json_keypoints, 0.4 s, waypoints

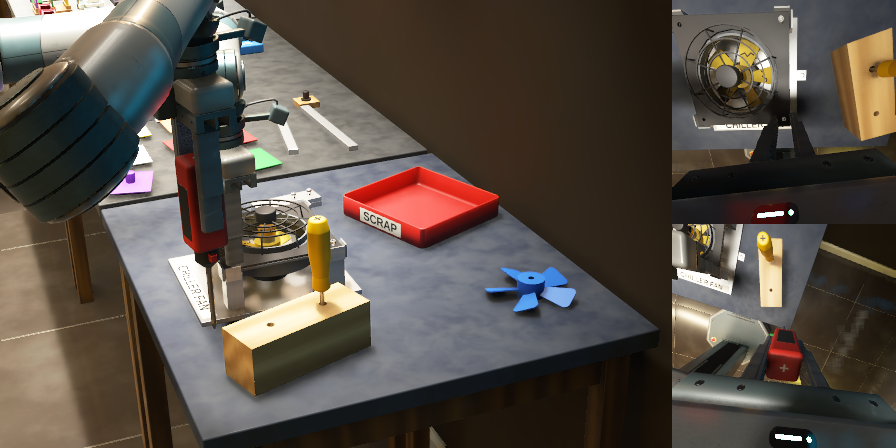R 368 -332 277, 0 0 -100, 17 -99 0, 42. L 455 -79 95, 0 0 -100, 13 -99 0, 22. Base. Camera 139 -1435 777, 30 86 -42, 94 -35 -3
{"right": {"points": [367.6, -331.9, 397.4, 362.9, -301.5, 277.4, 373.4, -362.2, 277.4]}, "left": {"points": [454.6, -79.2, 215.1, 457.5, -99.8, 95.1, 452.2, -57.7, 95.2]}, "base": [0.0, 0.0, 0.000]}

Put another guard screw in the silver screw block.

{"right": {"points": [367.2, -332.3, 398.4, 363.5, -306.9, 278.4, 372.2, -357.5, 278.4]}, "left": {"points": [454.4, -78.8, 208.4, 457.5, -100.0, 88.4, 452.2, -57.9, 88.4]}}
